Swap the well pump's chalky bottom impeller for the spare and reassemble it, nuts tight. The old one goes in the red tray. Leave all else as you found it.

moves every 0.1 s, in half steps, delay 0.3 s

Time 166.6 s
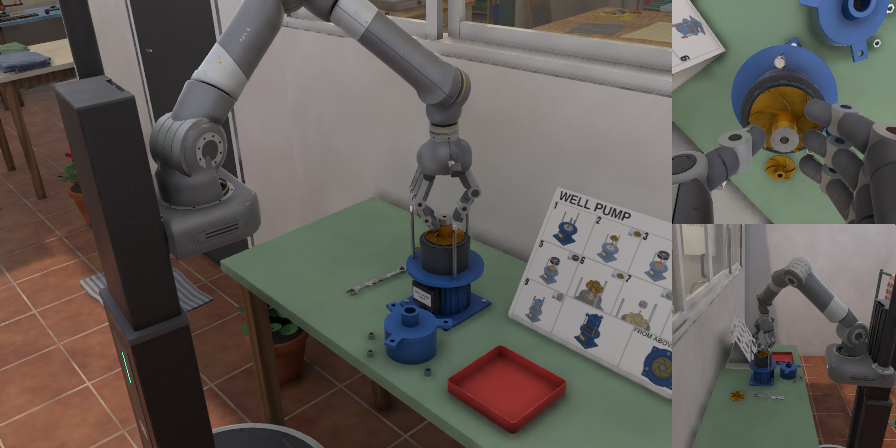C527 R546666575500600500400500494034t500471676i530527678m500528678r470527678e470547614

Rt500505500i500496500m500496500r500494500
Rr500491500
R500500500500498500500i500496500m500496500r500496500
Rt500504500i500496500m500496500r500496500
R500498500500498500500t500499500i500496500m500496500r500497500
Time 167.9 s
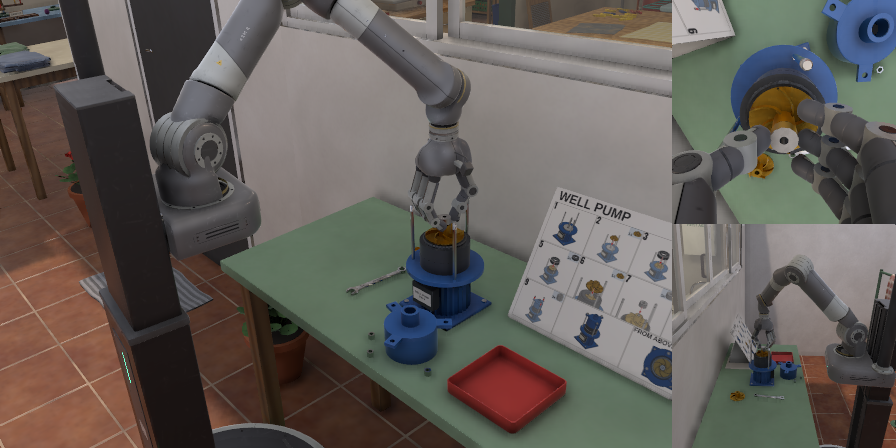C527 R546667575500600500417500443023t500477675i530520677m500523678r470519677e470543608

R498498498500400500500r500499500
R498498498500400500500
R498500498500398500500
R500500498500398500500i500499500
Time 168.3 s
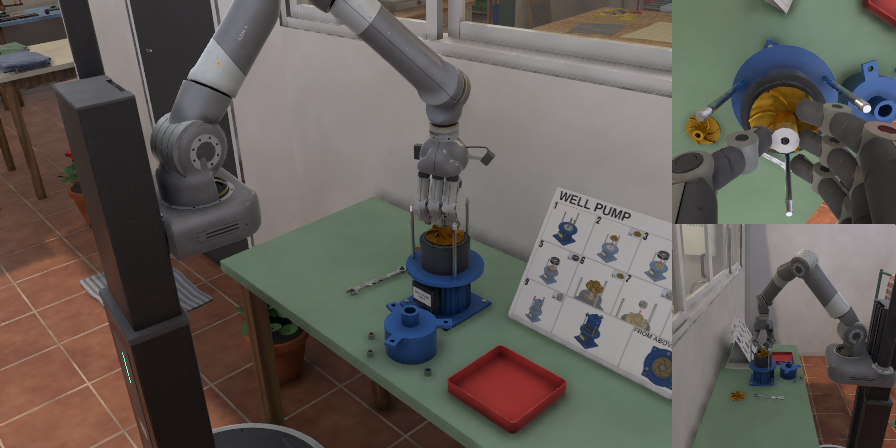C527 R546666576500600500471500404023t500477675i530519677m500523678r470518677e470538598

R500498498500400500500
R500498498500400500500
R500498498500400500500
R500498498500398500500
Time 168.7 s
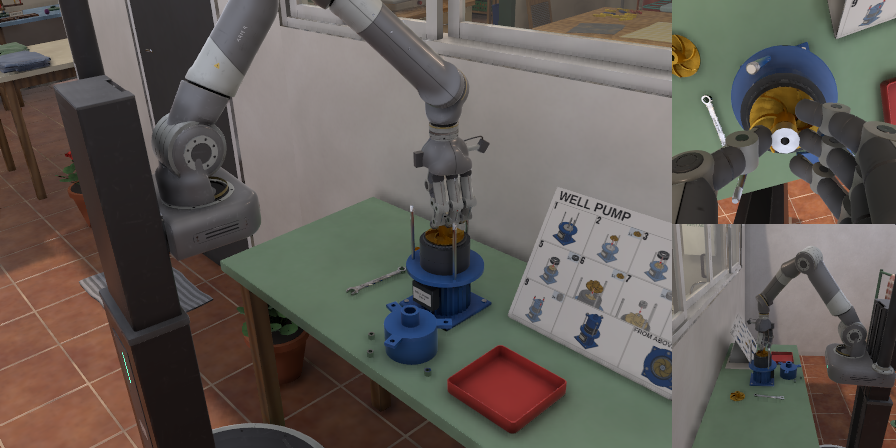C527 R546666576500600500547500412023t500477675i530518677m500523678r470517677e471535589

R500500498500398500500
R502500498500400500500
R502498500500400502500
R502498500500398502500
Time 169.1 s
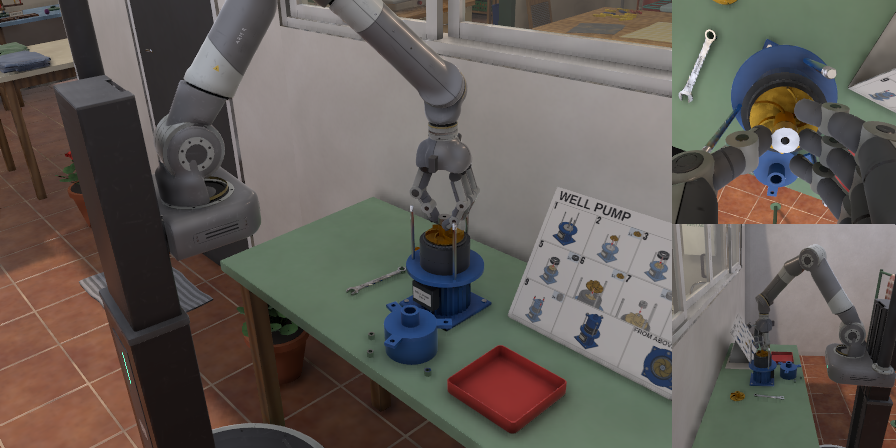C527 R546666575500600499596499470023t500477675i530518677m500523678r470517677e471533582

R502500500500398500500
R500500500502400500500
R500498500500400500500t500506498
R502498500500400500500m500494498
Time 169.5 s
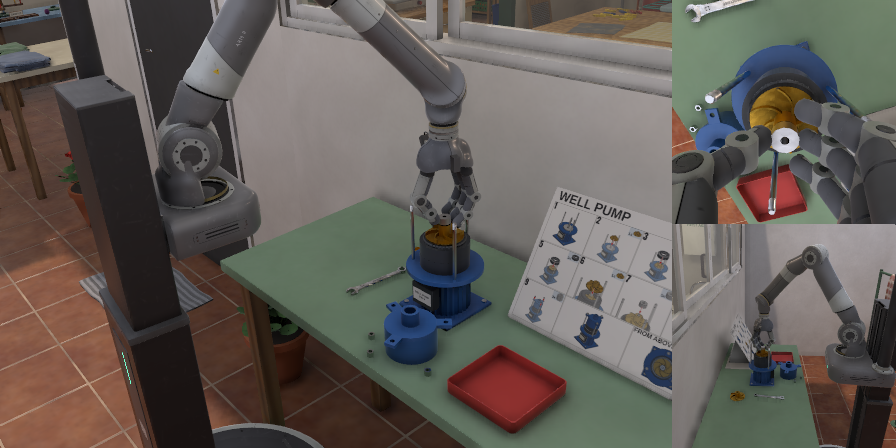C527 R546666575500600500584500554023t500477675i530518677m500523678r470517677e472532575

R500500502500398500500r500499500
R500500502500398500500
R500498502500400500500
R500498502500400500500
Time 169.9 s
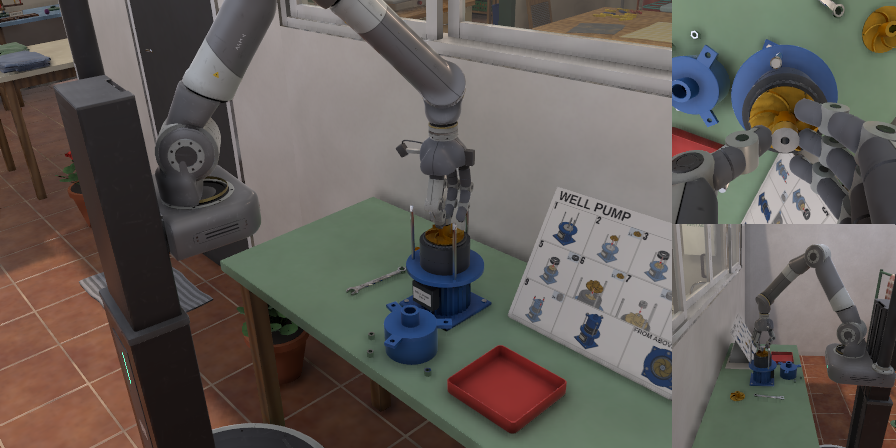C527 R546666575501600500522500598022t500477675i530518677m500523678r470517677e472532568

R500500502500400500500
R498500502500398500500
R498498500500406500500
R498500500500442502500
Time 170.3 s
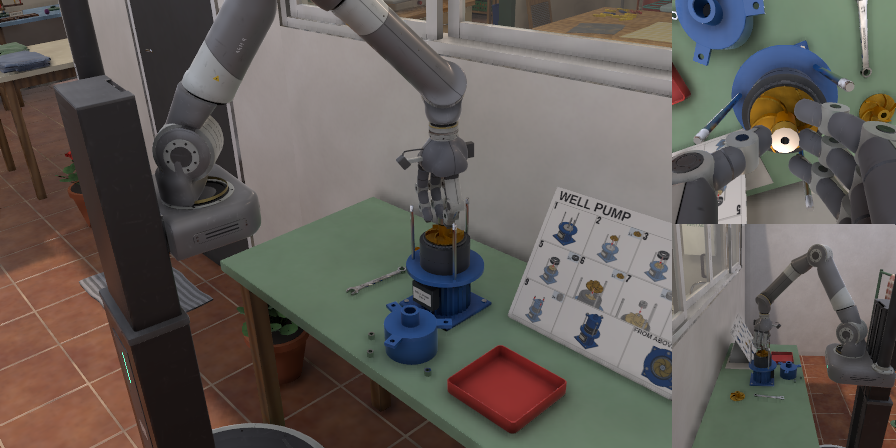C527 R546666575501600500447500585022t500477675i530518677m500523678r470517677e473532562

hold
R498500502500498500500
hold
Rt500505499m500496499
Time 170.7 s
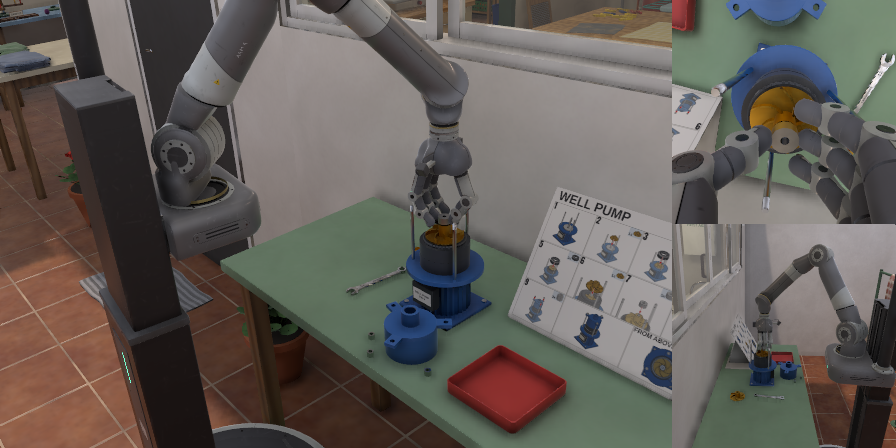C527 R546666575500600500421500561022t500477675i530518677m500523678r470517677e473533559

R498500500500504500500t500502500m500499500
R498500500500506500500t500499500i500501500m500501500r500501500
R498500500500516500500t500498500i500503500m500502500r500503500
R498500500500530500500t500497500i500504500m500504500r500504500
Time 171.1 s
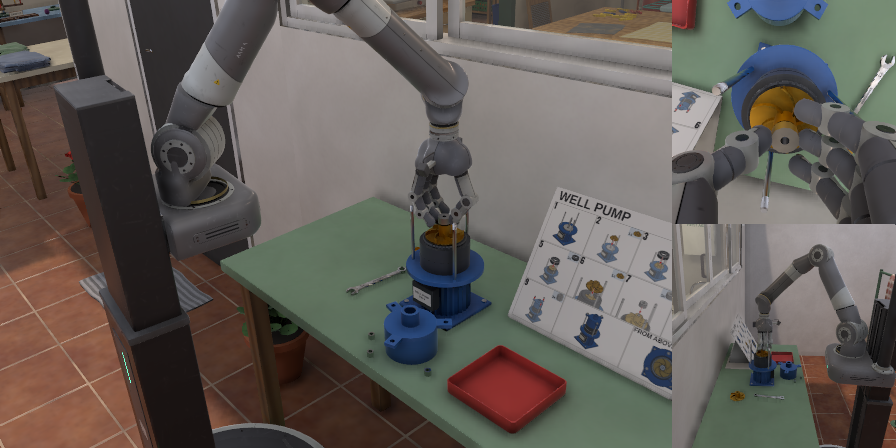C527 R546666575500600500421500562023t500477676i530518677m500523678r470517677e473533559

R498500500500558500500t500496500i500505500m500505500r500505500
R500500500500586500500m500502500
R500500500500600500500t500497499
R500498500500602500500t500498500i500503501r500504501
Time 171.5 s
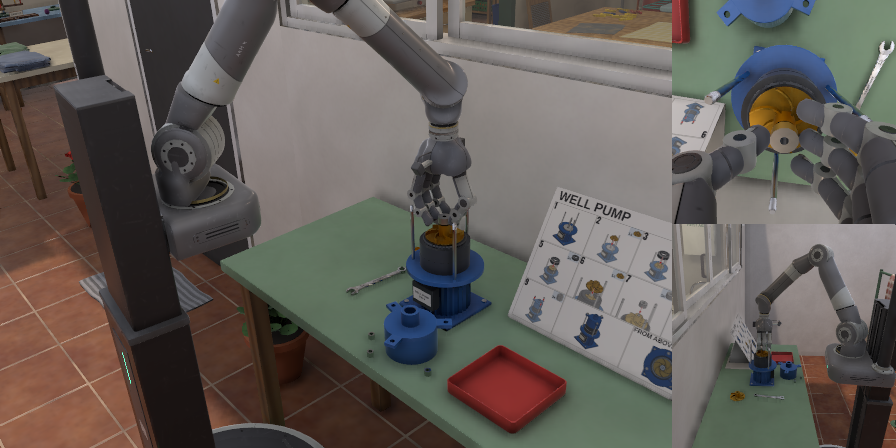C527 R546666575500600500439500579030t500474676i530521677m500527678r470520677e473532561

R500498500500600500500i500503501r500505501
R500500500500600500500i500503501
R500500500500602500500
R500500500500602502500i500502500
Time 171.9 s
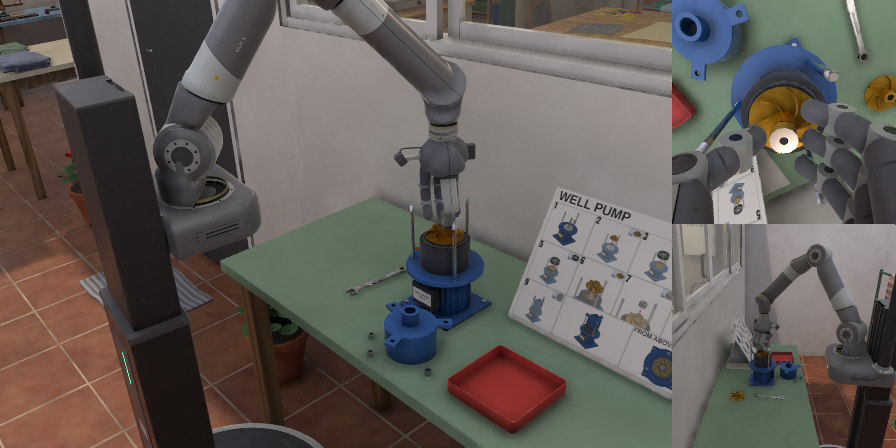C527 R546666575500600500512500599033t500471676i530525678m500527678r470524677e472532567

R500500500500600500500
R500500500500600500500r500501500
R500498500500602500500
R500500500500602500500
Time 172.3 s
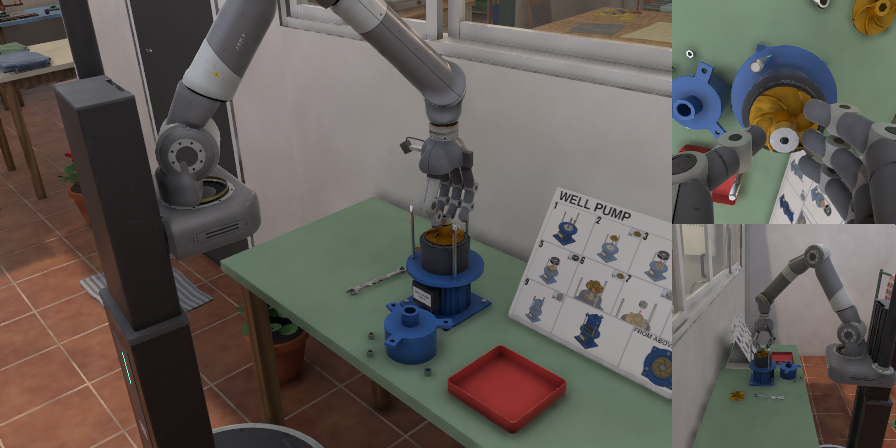C527 R546666575500600500584500555033t500471676i530527678m500527678r470526678e472532573

R500500500500600500500
R500500500500600500500
R500500500500600500500
R500500500500600500500
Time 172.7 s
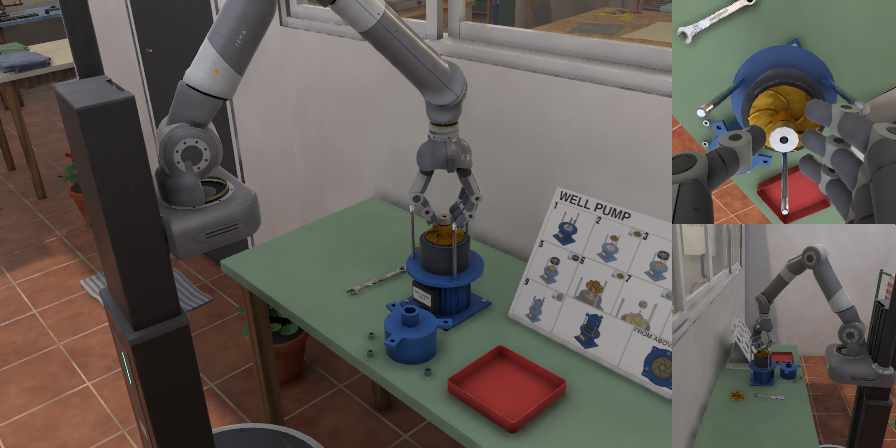C527 R546666575500600500599500490033t500471676i530527678m500527678r470527678e471533579

R500500500500600500500e496508541
R498500500500600500500
R498500500500602500500
R500500500500602500500
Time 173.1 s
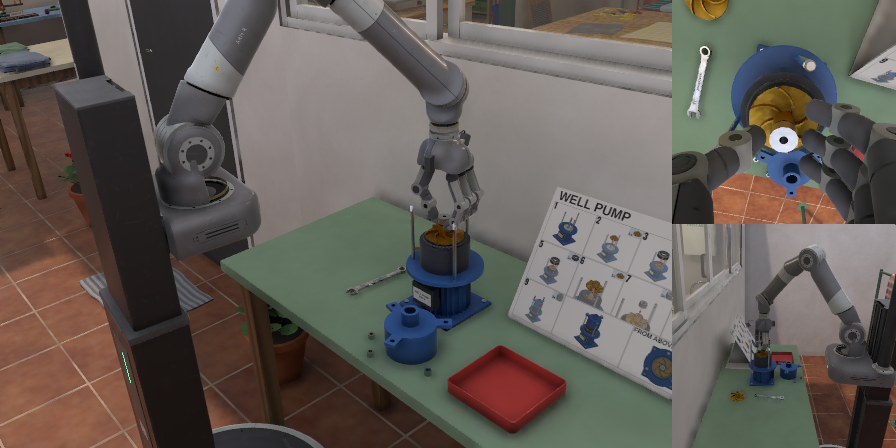C527 R546666575500600500556500417033t500471676i530528678m500527678r470527678e471534586

R500500500500600500500
R500500500498600500500
R500500500498600500500
R500500500500600500500
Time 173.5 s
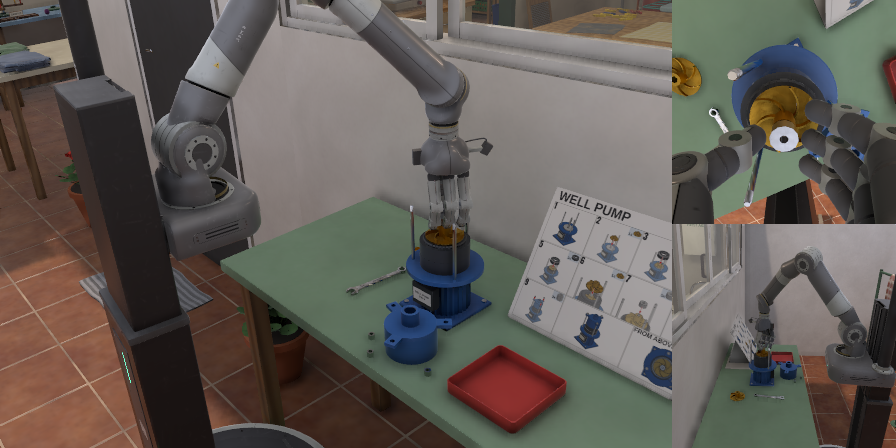C527 R546666575500600501491501400033t500471676i530528678m500527678r470527678e470536595

R500500500500600500500
R500502500500600500500
R500502500500602500500
R500500500500594500500
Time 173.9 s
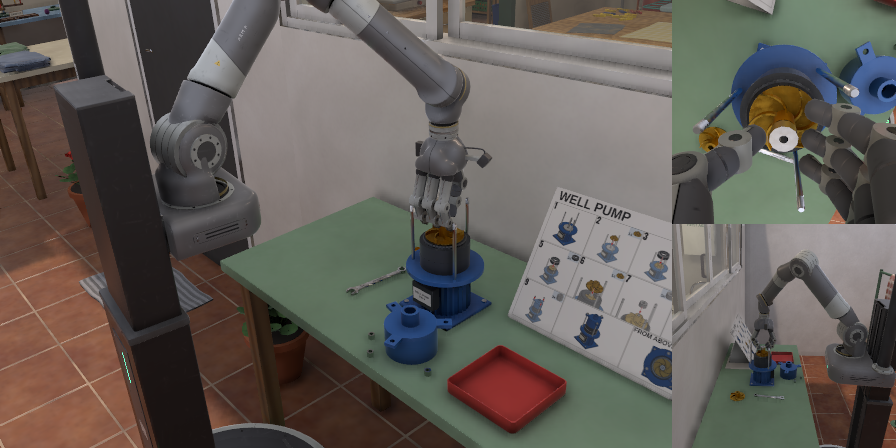C527 R546666575500600500424500435033t500471676i530528678m500527678r470527678e470541604

R500500500500558500500
hold
hold
hold
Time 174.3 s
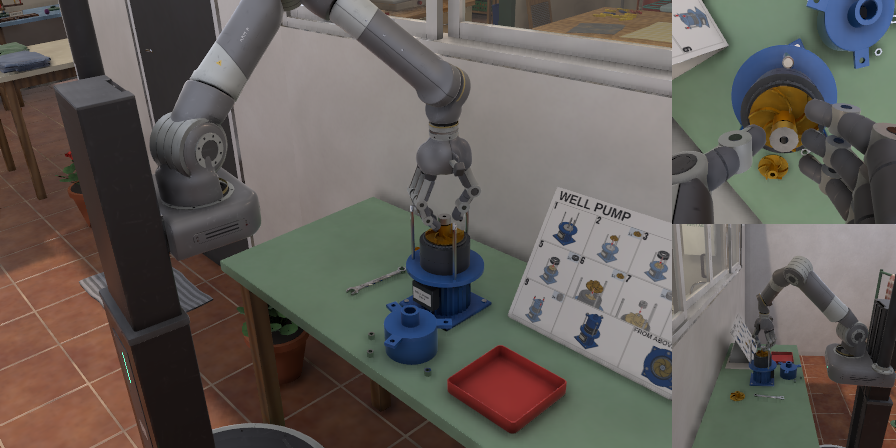C527 R546666575500600500400500494033t500471676i530528678m500527678r470527678e470547614

Rt500505500i500496500m500495500r500496500
hold
Rt500505500i500496500m500495500
R500500500500498500500t500505500i500496500m500495500r500496500
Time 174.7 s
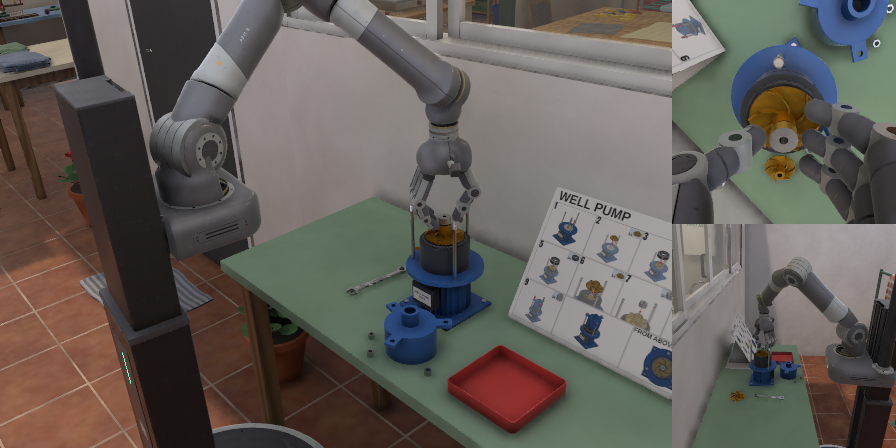C527 R546666575500600500400500494030t500472676i530526678m500525678r470526678e470547614

R500500500500496500500t500499500i500496500m500499500r500496500
R500500500500494500500t500499500i500496501
R500500500500488500500t500502499i500501500m500498499r500501500
R500500500500474500500t500506499i500500499m500496499r500501500
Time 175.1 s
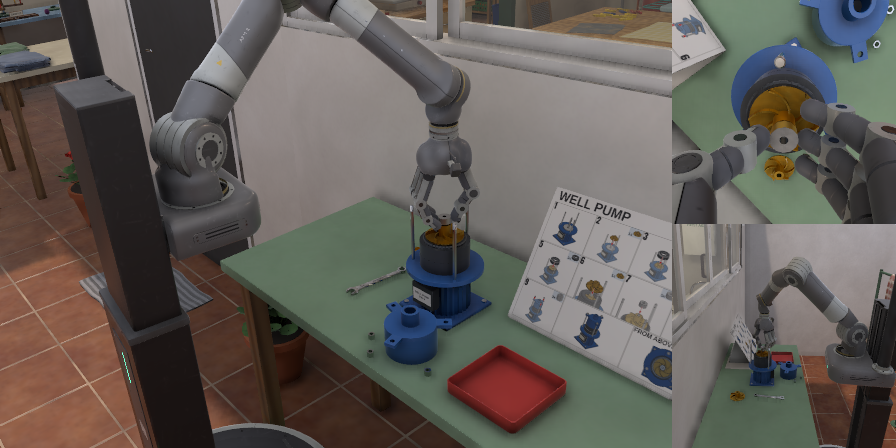C527 R546666575500600500400500492025t500475676i530521678m500523679r470521678e470547613

R500500498500442500500t500509498i500499499m500495499r500499500
R500500498500412500500t500509497i500498499m500494498r500498499
R500498498500400500500
R498498498500398500500i500498499r500498499
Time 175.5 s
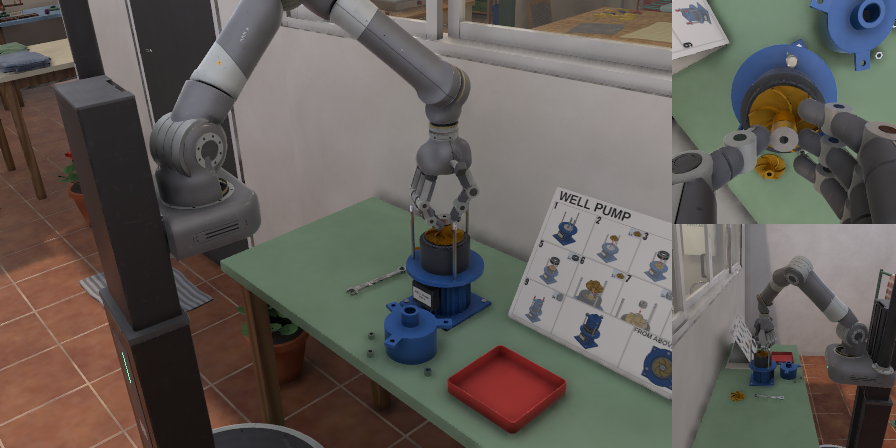C527 R546666575500600500405500468024t500476676i530521677m500523678r470521678e470544610

R498498498500398500500i500499500r500499500
R500498498500398500500m500493498
R500498498500398500500
R500498498500398498500
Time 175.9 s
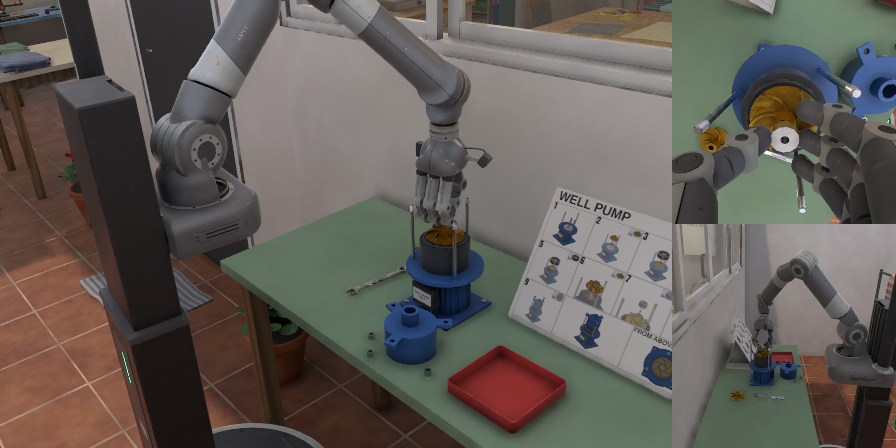C527 R546666576500600500463500407023t500477676i530519677m500523678r470519677e470539600

R500498498500396500500
R500498498500396500500
R502500498500398500500
R500498498502398500500
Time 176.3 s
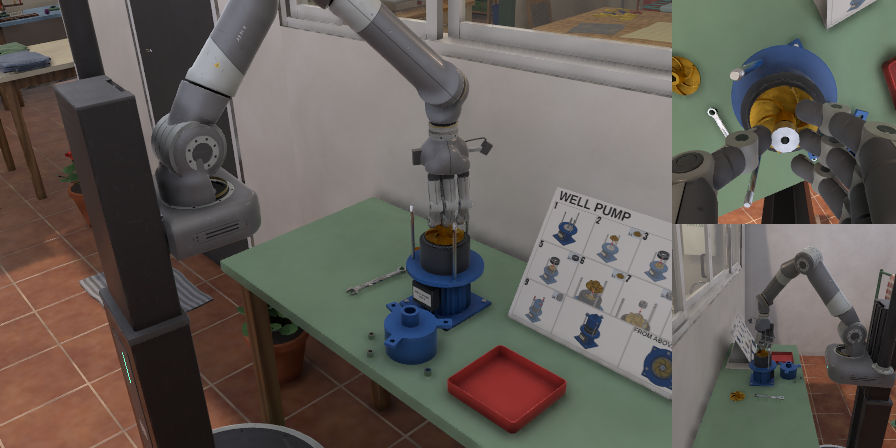C527 R546666576500600500531500405023t500477675i530519677m500523678r470519677e470535591

R502498498500398500500
R502498500500398500500
R502498500500398500500
R502500500500398500500
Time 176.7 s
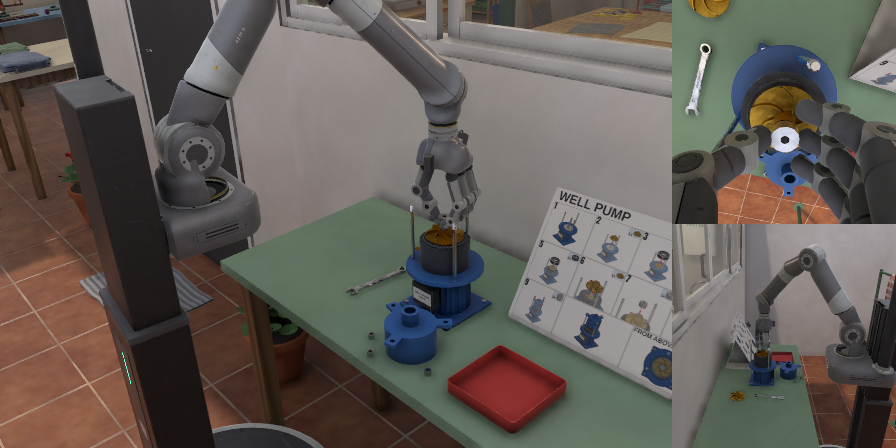C527 R546666575500600500593499464023t500477675i530519677m500523678r470519677e471533583

R500498500500398502500
R500498500500398502500
R500500502500398500500
R500498502500398500500
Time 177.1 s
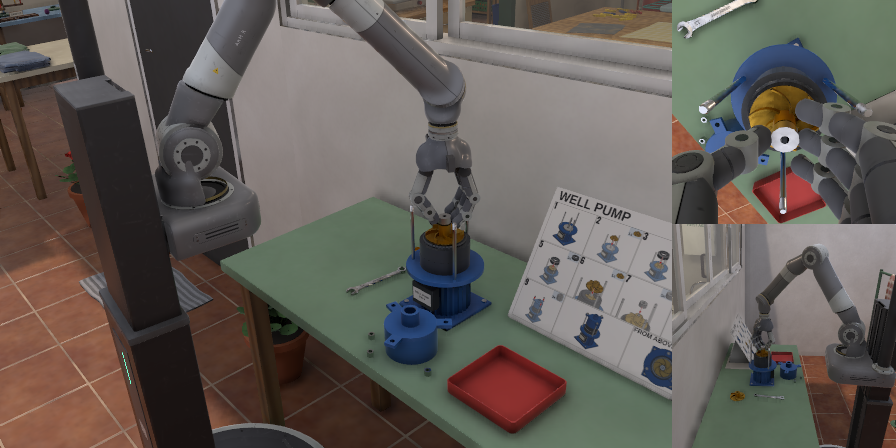C527 R546666575500600500595500532023t500477675i530519677m500523678r470519677e471532576

R500498502500398500500
R500500502500398500500
R500498500500398500500
R498498502500398502500
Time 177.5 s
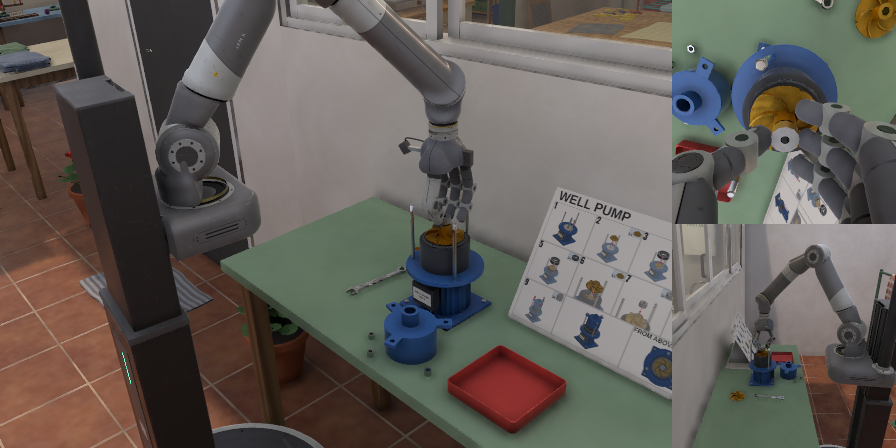C527 R546666575500600500545500589023t500477675i530519677m500523678r470519677e472532570

R498500502500398502500
R498500500500396500500
R498498500500396500500
R498498500500404500500
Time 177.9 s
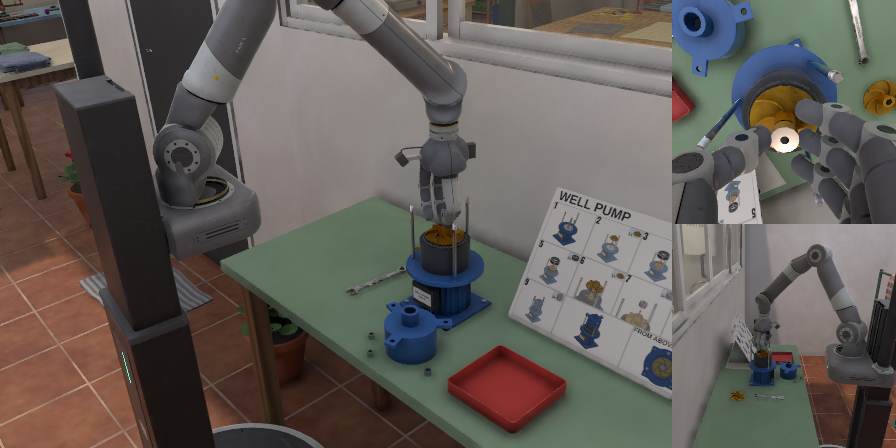C527 R546666575500600500468500595023t500477675i530519677m500523678r470519677e472532563

R498500500500442500500
hold
hold
hold
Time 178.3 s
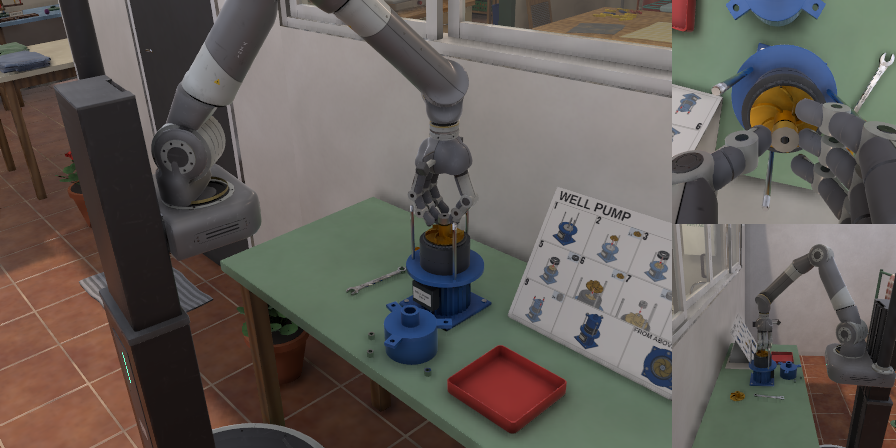C527 R546666575500600500417500556023t500477675i530519677m500523678r470519677e473533558

Rt500504499m500496499
R498498500500506500500t500499500m500499500
R498498500500516500500t500498500i500502500m500502500r500502500
R498500500500530500500t500497500i500503500m500503500r500503500
R498500500500558500500t500497500i500505500m500504500r500505500
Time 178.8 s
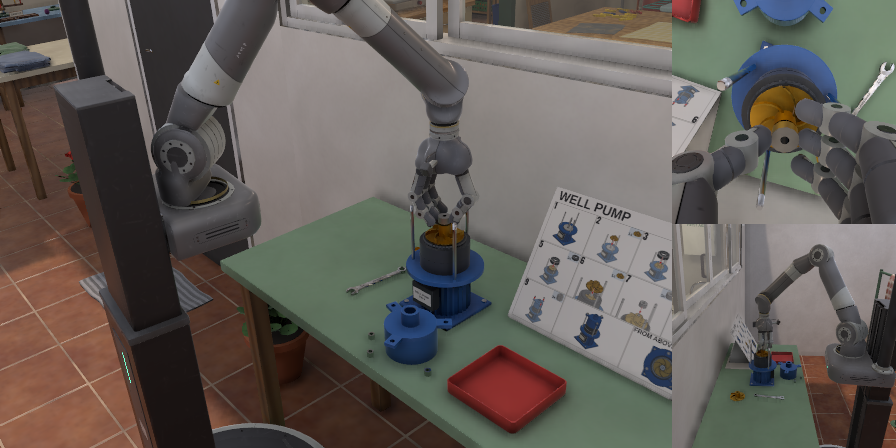C527 R546666575500600500417500556023t500476676i530519677m500523678r470519677e473533559

R500500500500588500500t500497500m500504500
R500500500500600500500i500504501r500504501
R500500500500600500500t500498500i500503501r500503501
R500500500500600500500i500503501r500503501
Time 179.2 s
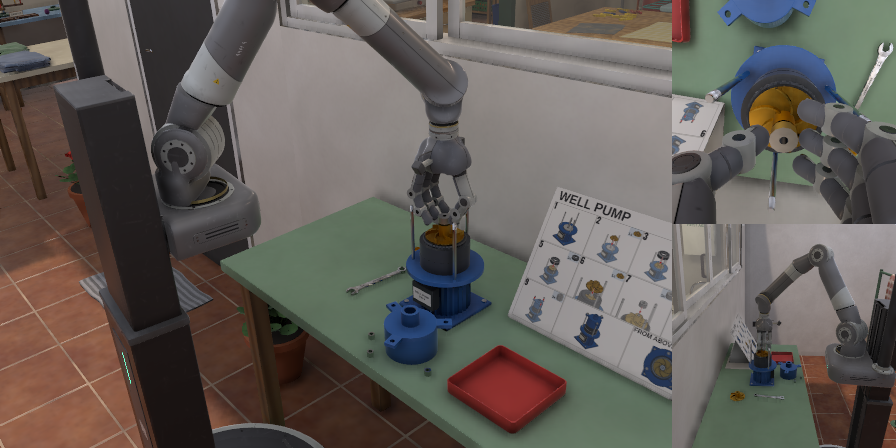C527 R546666575500600500441500581030t500473676i530522677m500526679r470522677e472532562

R500498500500602500500
R500498500500602500500i500502500m500500499r500502500
R500500500500600500500
R500500500500600500500
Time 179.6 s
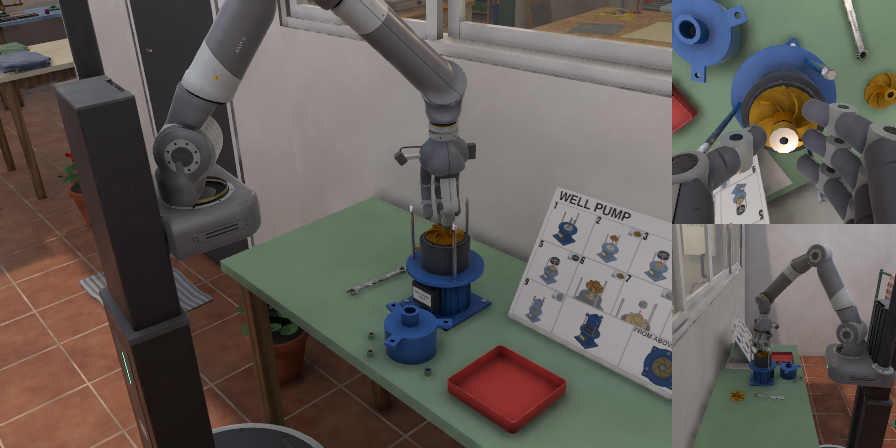C527 R546666575500600500514500599034t500471676i530526678m500528679r470526678e472532567

R500500500500602500500
R498500500500602500500
R498500500500600500500
R500500500500600500500
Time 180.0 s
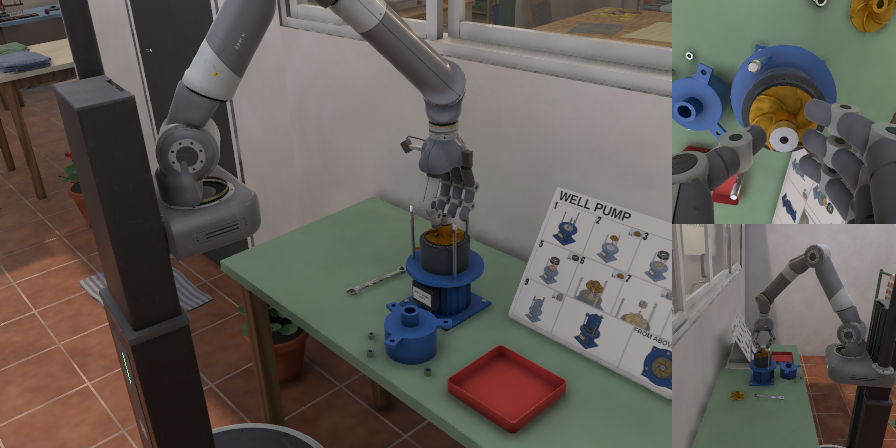C527 R546666575500600500585500552034t500471676i530527678m500528678r470527678e471532573

R500500500500600500500
R500500500500600500500
R500500500500602500500
R500500500500600500500
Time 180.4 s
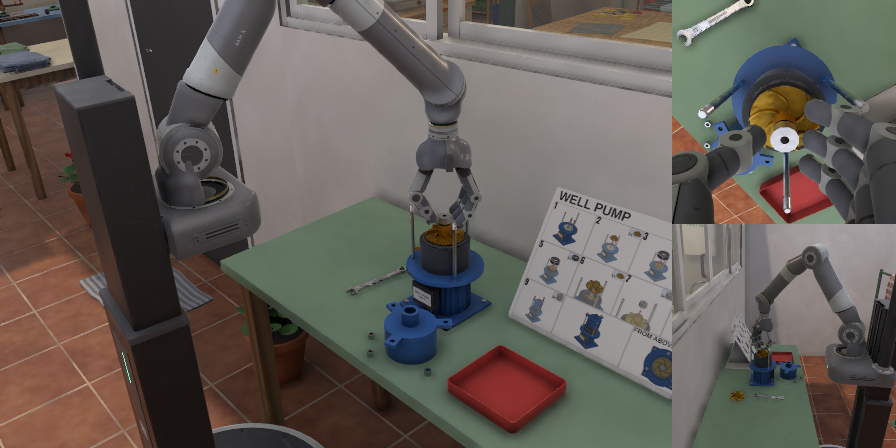C527 R546666575500600500599500487034t500471676i530527678m500528678r470527678e471532580

R500500500500600500500
R500500500500602500500e498510541
R500500500500602500500
R500500502500600500500
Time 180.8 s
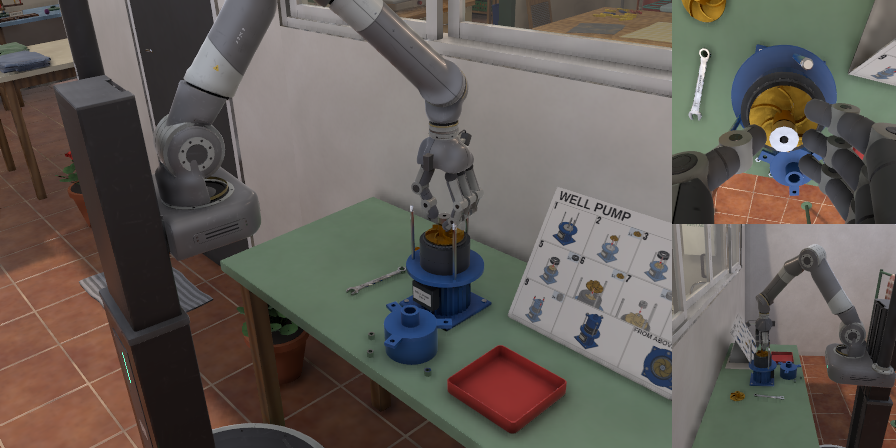C527 R546666575500600500562500421034t500471676i530527678m500528678r470527678e470534587

R500500500500600500500
R500500500500600500500
R500500500500600500500
R500500500498600500500
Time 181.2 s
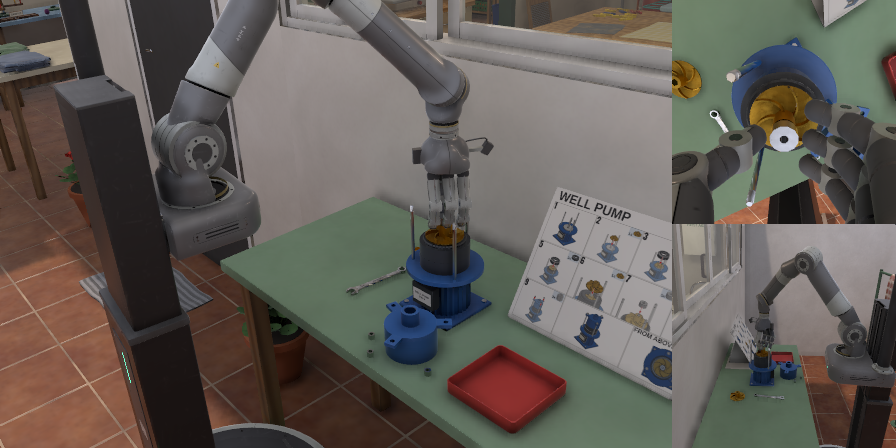C527 R546666575500600500479500402034t500471676i530527678m500528678r470527678e470537595

R500500500498600500500
R500500500500602500500
R500502500500594500500
R500502500500558500500
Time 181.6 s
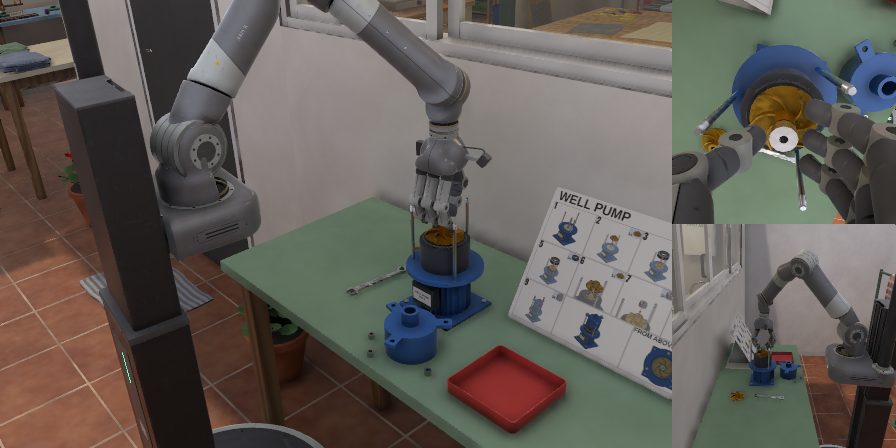C527 R546666575500600500422500437034t500471676i530527678m500528678r470527678e470541606

R500500500
hold
hold
Rt500504500i500496500m500497500r500496500
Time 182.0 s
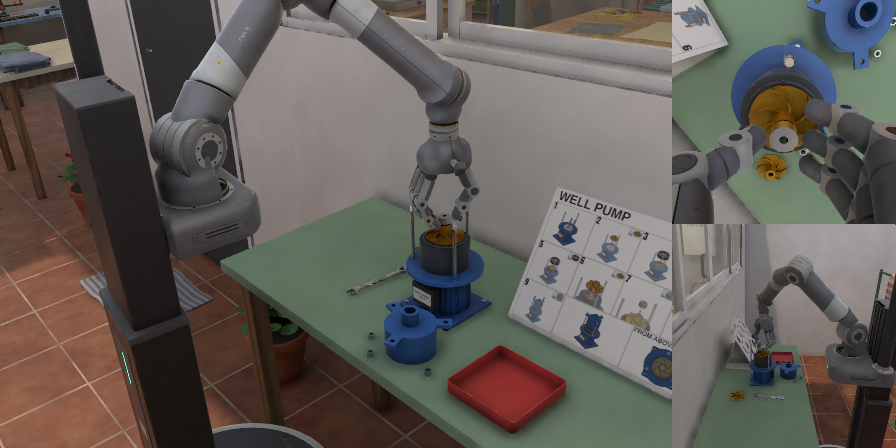C527 R546666576500600500401500488034t500471676i530527678m500528678r470527678e470545612

Rt500505500i500495500m500491500
R500500500500498500500t500505500r500496500
Rt500505500i500495500m500496500r500496500
R500500500500498500500t500500499i500495500m500501500r500496500
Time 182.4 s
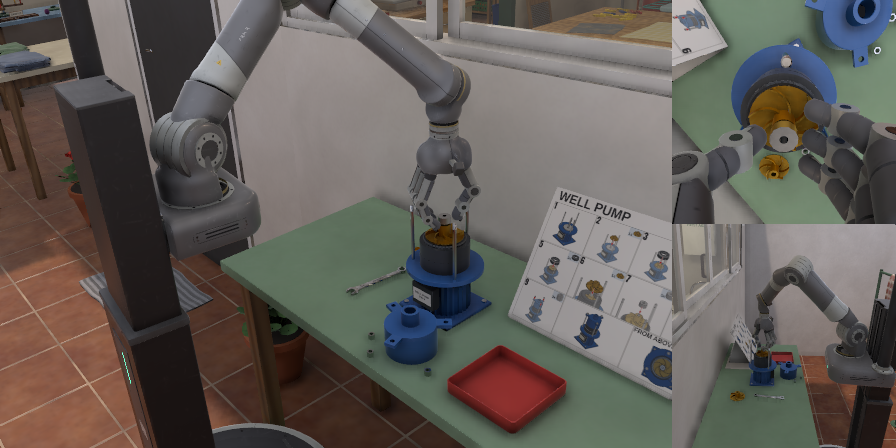C527 R546666575500600500401500487029t500473676i530525678m500525678r470525678e470545612

R500500500500494500500r500496500
R500500500500486500500t500503499i500500499m500497499r500501500
R500500500500474500500t500507498i500500499m500495499r500500499
R500500500500440500500t500510498i500499499m500494499r500499499
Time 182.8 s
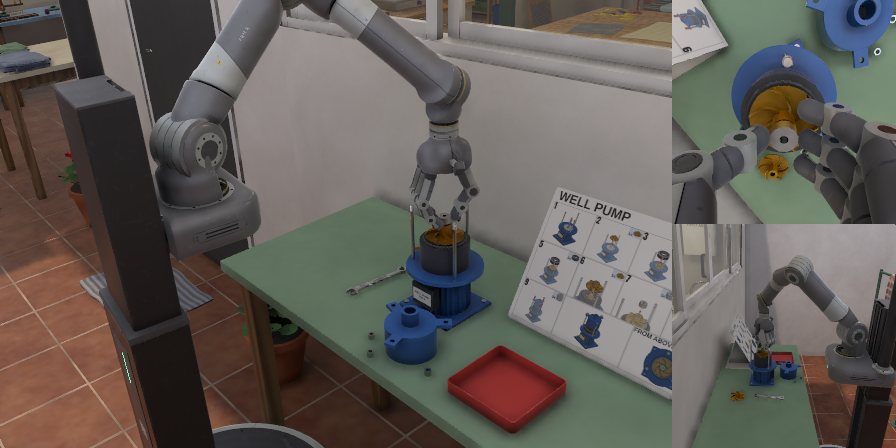C527 R546666575500600500401500483027t500474676i530519678m500524678r470520678e470545611

R500500500500408500500
R500498498500394500500t500507498
R498498498500392500500m500493498
R498500498500392500500
